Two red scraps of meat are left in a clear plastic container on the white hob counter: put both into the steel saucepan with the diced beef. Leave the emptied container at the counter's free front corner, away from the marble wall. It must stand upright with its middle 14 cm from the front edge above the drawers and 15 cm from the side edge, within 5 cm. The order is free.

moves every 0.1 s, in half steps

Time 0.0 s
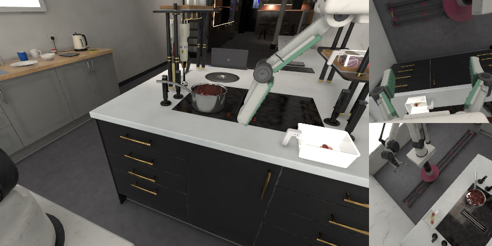C531 R537521288500600500408500539126e413433287

R500500500500500500460
R503502507500498500460
R507506519500496500460
R518512545498492499460
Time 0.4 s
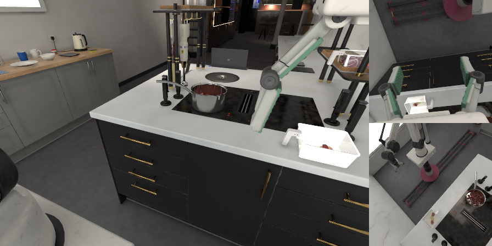C531 R538522289500600500407500538097e413433287

R529522573497486498471
R540530600495480497500
R548536617495474497500
R553540627495472497500
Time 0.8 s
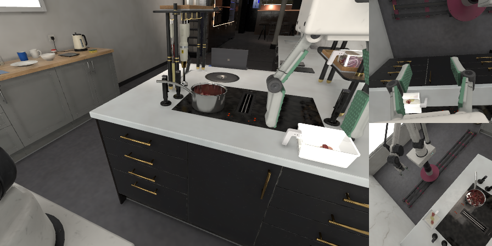C531 R544527304502600497404502527075e420432286

R555540633495472497500
R555542636495472497500
R555542636495470497500
R555546636495470497500
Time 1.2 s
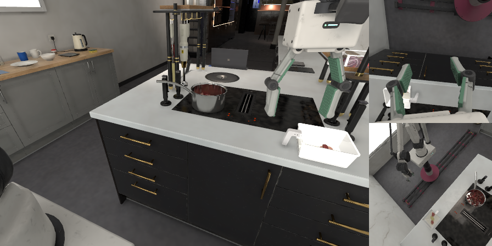C531 R552532322503600494401504514075e434433290

R556546634495468497500
R556548634495468497500
R557548632495468497500
R557548632493468496500
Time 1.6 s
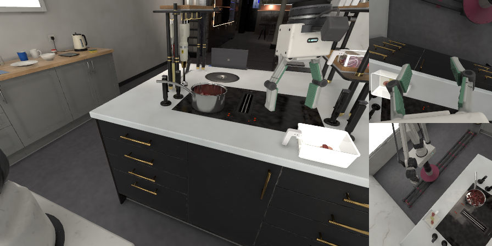C531 R562541346506599491400506494075e449436298

R557550632493468496500
R558552631493466496500
R558554631493464496500
R560556629493464496500
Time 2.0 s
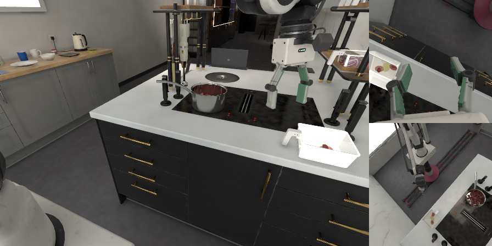C531 R572549366510599488403507476075e463442310

R560558629493464496500
R561560627493462496500
R562562626491460496500
R561566623491460496500
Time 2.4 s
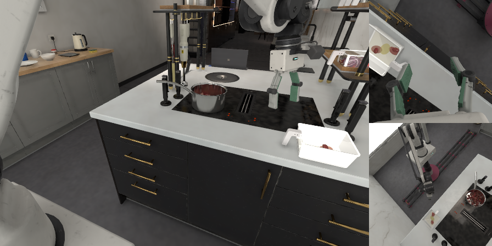C531 R581558386514598486410507456075e475451323

R562568621492458495500
R563574617490456493500
R563578612490454493500
R563582605488452492500
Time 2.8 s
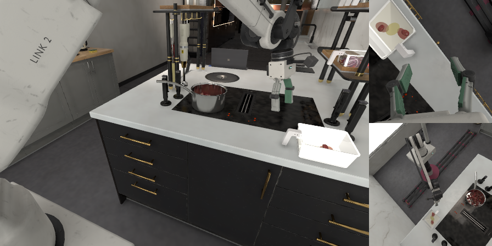C531 R591569404520597484424506436075e486465337

R562586595488450492500
R559588578488450492500
R554588564488450492500
R548584543490454493500
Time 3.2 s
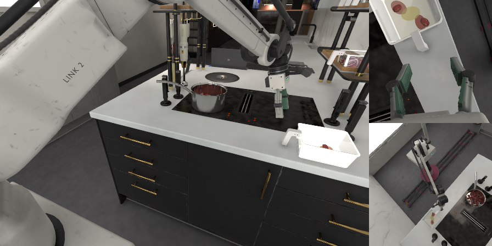C531 R600582416527595484441503419075e494479347

R538574527490460493500
R527558513493468496500
R518540505495478497500
R512524500497486498500
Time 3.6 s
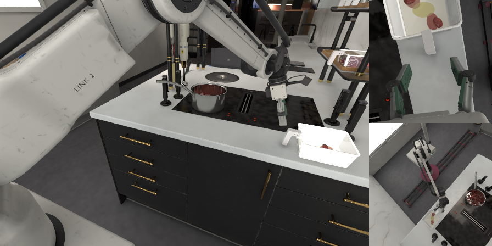C531 R605592419533593485458500409075e497487350

hold
R502506501
hold
hold
R500500500
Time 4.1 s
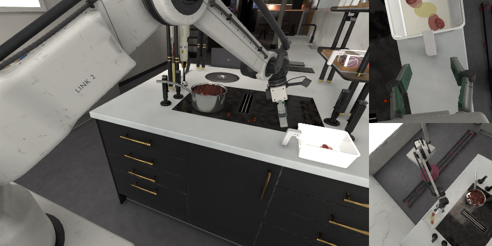C531 R606593419533593486460500408075e497488351

hold
R502510497
R506526494500500500471
R514550490
R523572486
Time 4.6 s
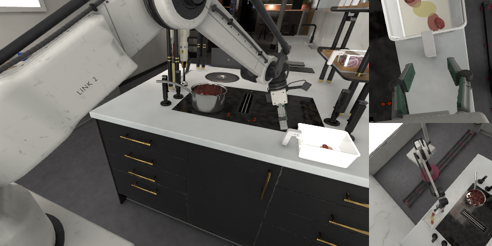C531 R607598418533593486460500408058e498489351

R529584485
R529584485
R525572487
R518554490
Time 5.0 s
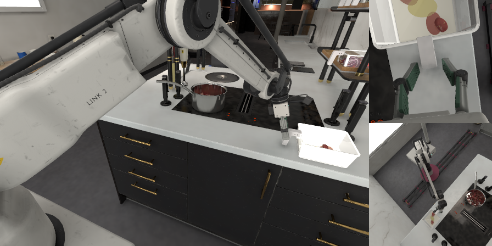C531 R611610416533593486460500408046e503498352

R510534495
hold
hold
R501502498500500500460
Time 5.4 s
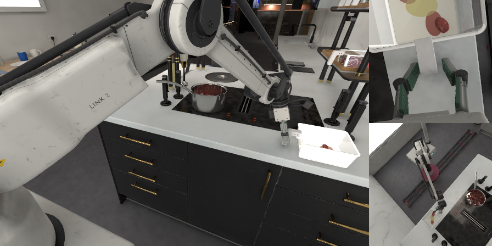C531 R612613415533593486460500408046e504501353

R500500500500500500460
R500500500500500500460
R500500500500500500465
hold
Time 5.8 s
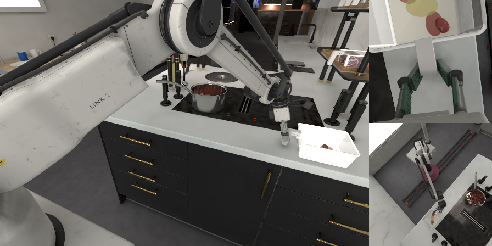C531 R612613415533593486460500408025e504501353

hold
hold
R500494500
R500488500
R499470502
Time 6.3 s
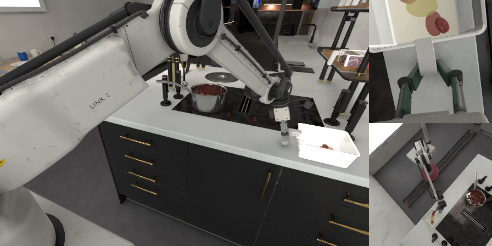C531 R612613415533593486460500408024e504501352

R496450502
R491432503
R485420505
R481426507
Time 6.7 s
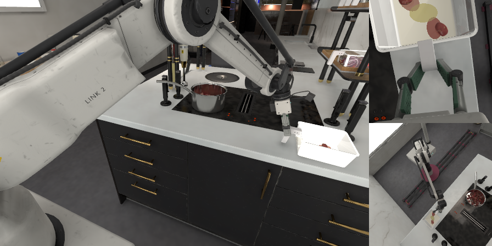C531 R611604416533593486460500408026e502495351

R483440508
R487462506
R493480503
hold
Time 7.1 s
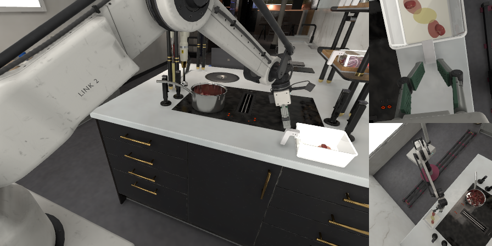C531 R609596417533593486460500408026e500490350

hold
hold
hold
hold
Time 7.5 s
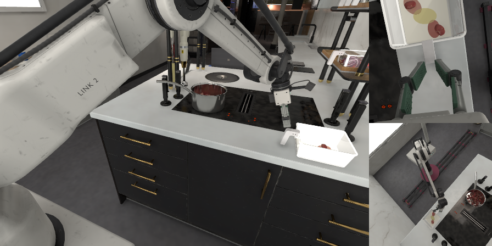C531 R609596417533593486460500408014e499490350

hold
R500500500500500500540
R500500500500500500540
R500500500500500500540
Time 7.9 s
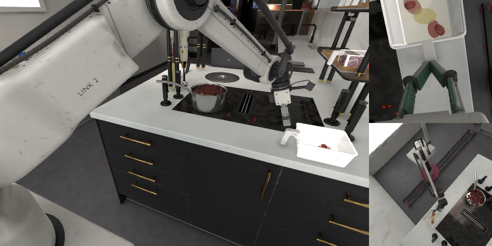C531 R609596417533593486460500408000e499490350

R500500500500500500540
R500500500500500500532
hold
hold
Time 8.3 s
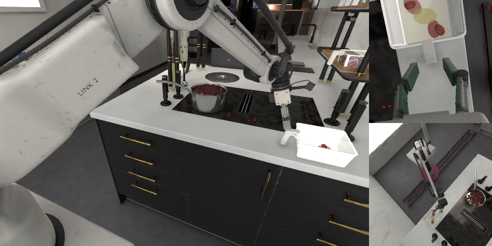C531 R609596417533593486460500408048e499490350

R500508500
R500522500
R502542501
R503562499
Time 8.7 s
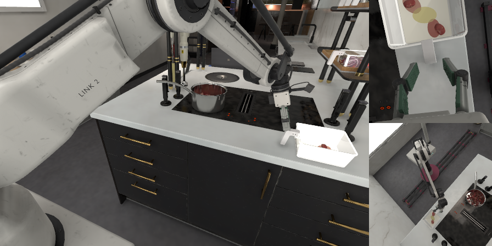C531 R609599417533593486460500408048e500491351

R506574499
R509576497
R509562497
R508546495
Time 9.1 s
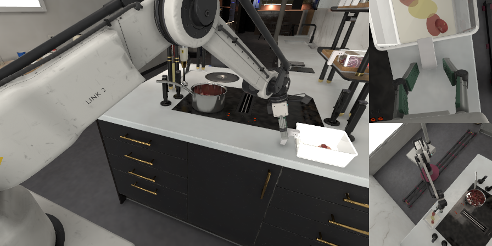C531 R610610416533593486460500408048e503498352

R507528497
hold
hold
R500502500500498500460
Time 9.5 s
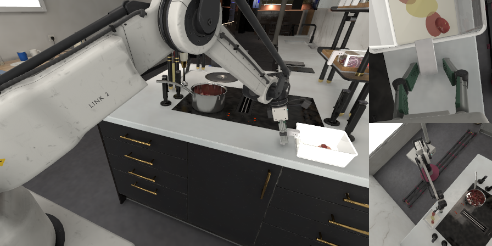C531 R611613416533593486460500408048e504500353

R500500500500498500460
R500500500500500500460
R500500500500500500461
hold
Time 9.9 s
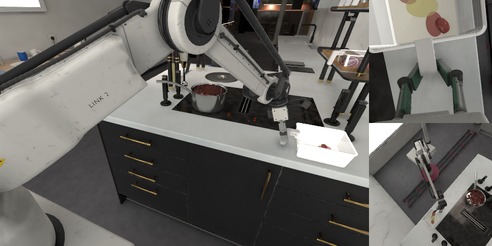C531 R611613416533593486461500408025e504500353

hold
hold
R500496500
R500488500
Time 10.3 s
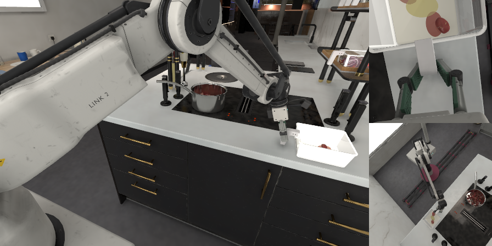C531 R611613416533593486461500408024e504500353

R497470501
R494450501
R491432503
R484420506
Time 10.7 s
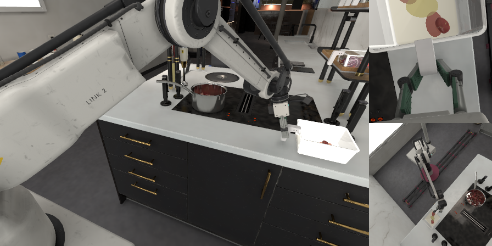C531 R610607416533593486461500408024e502496352

R483424508
R483438508
R488458504
hold
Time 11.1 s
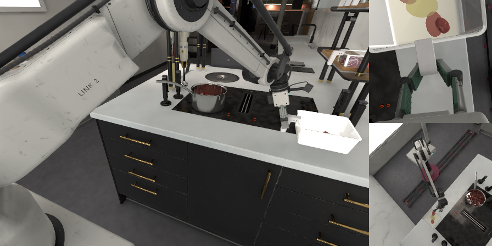C531 R607597417533593486461500408024e499490351

hold
hold
hold
R499498502
R491490506499498497500
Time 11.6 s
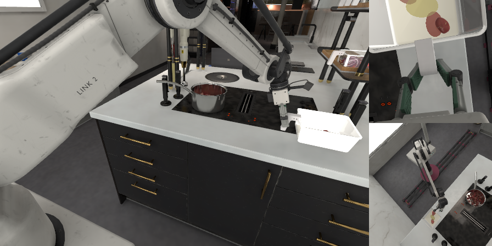C531 R607596417533593486461500408024e499489350

R481480514499494497500
R462460530499490497500
R444442547498484499500
R425428561498480499500
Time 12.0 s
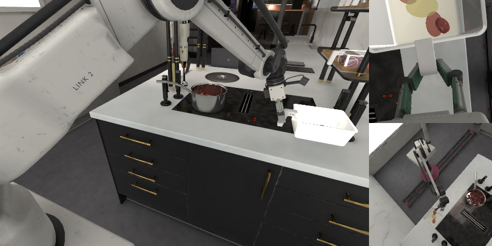C531 R603591421534593487465500406024e495485351

R411420571498476499500
R406418575500476500500
R401418579500476500500
R399422582503478499500
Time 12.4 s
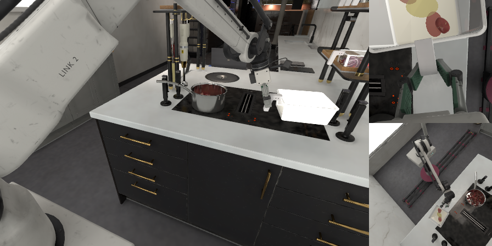C531 R588579433535593491477500403024e486476352

R397426581504478500500
R395428582508480505500
R394432584511480509500
R392436585514482511500
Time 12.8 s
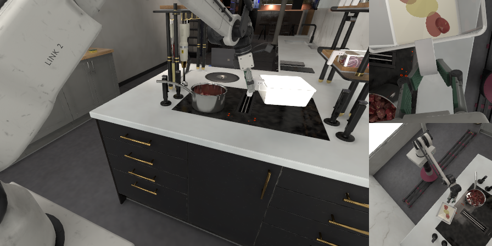C531 R572567446534594499489503401024e477470352

R390438589517482514500
R389440588519482515500
R389442588520482517500
R388446589520484520500
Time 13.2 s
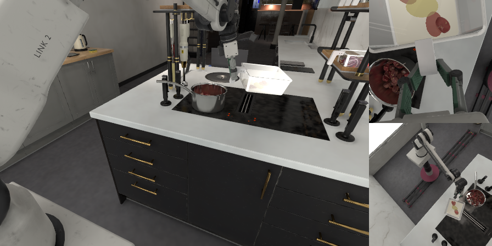C531 R555558460525596510498511401024e470465352

R386448591522484521500
R385452593524486522500
R385454593524486525500
R384458592525486528500
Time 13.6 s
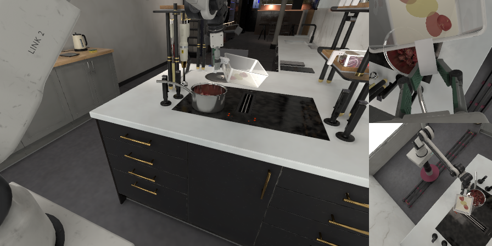C531 R537550474512597523504523403024e465464353

R383460593526488529500
R383464593525488531500
R382466595527490532500
R382470595526490533500
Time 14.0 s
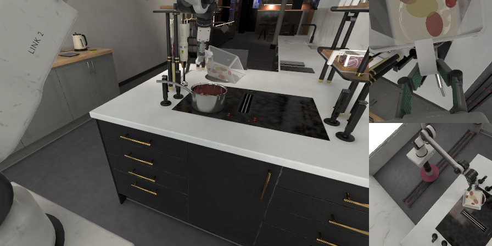C531 R519544489495593536506536407024e462465356

R382472595528492537500
R384474592529492540500
R392476585531494541500
R415478569531496541500
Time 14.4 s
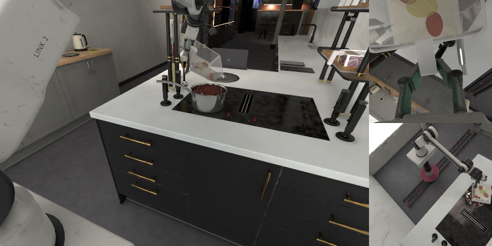C531 R503541502477585547502548412024e461468360

R444476547529498543500
R484476518529500543500
R518478495529500543500
R545480474531500544500
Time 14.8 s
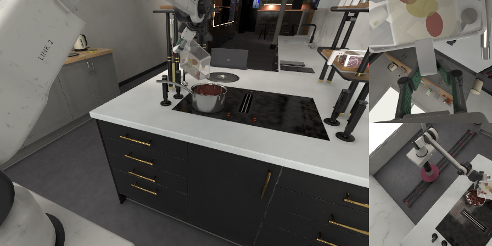C531 R494537509456567560489562422024e464470361

R560482463531500544500
R571488456529500543500
R576494452529500543500
R579500448529500543500
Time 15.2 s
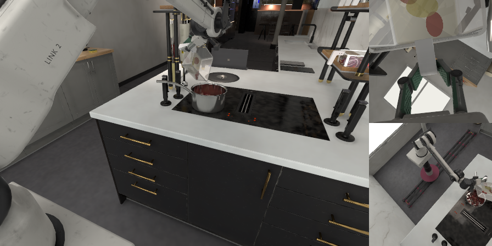C531 R504535503443545569473569433024e472472358

R581506448529500543500
R582508446529500543500
R581512445529500543500
R581518445529500543500
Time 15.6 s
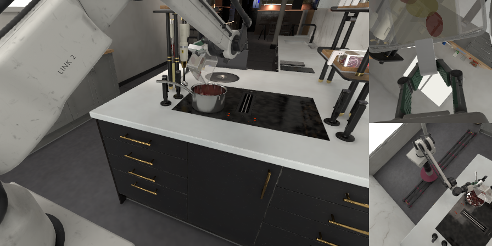C531 R516536494435519574457571444024e482479357

R580524447529500543500
R580530447529500543500
R577536447529500543500
R572538451526500541500
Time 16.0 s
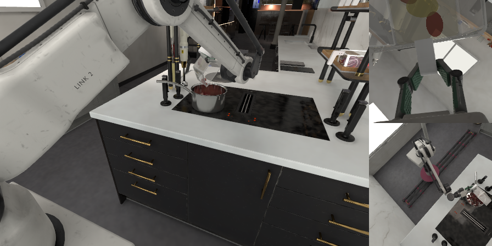C531 R529540486434492575440566455024e492490358

R563536457524500537500
R549528468519500526500
R533520478514500519500
R519510486
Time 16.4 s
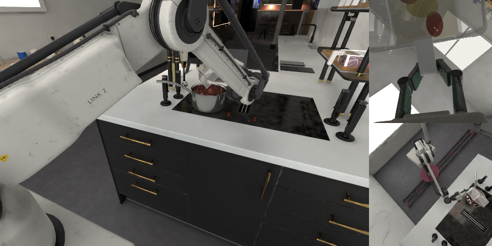C531 R537545480437473573430560462024e499501359

R509504494506500506500
hold
hold
R500500500502500501500
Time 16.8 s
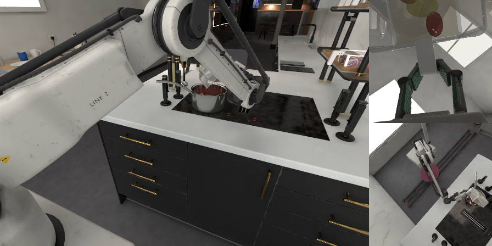C531 R538545480438470572428559463024e500503359

hold
R498498499
R493496500500498496500
R484490502499498487500
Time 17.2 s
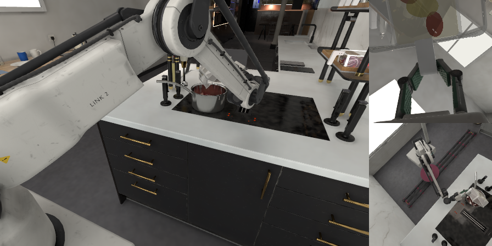C531 R538545480438470572428559463024e499503359

R469484504496494473500
R456478505493492462500
R445474505492492454500
R440472504489490450500
